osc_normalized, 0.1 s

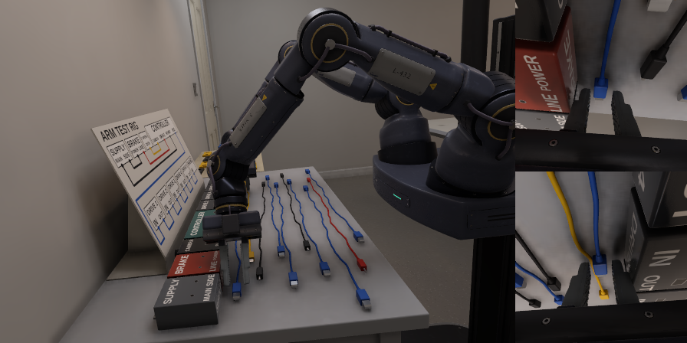R 566 -356 21, -1 -57 -82, 100 -2 0, 25. L 567 256 28, 0 57 -82, -100 -2 -1, 25. Base. Camera 505 812 371, 0 -97 -25, -99 2 -10

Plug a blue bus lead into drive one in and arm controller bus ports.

[0.000, 0.000, 0.000, 0.000, 0.000, 0.000, 0.54, -0.001, -0.002, -0.024, 0.000, 0.000, 0.000, 0.55, 0.000, 0.000, 0.000]
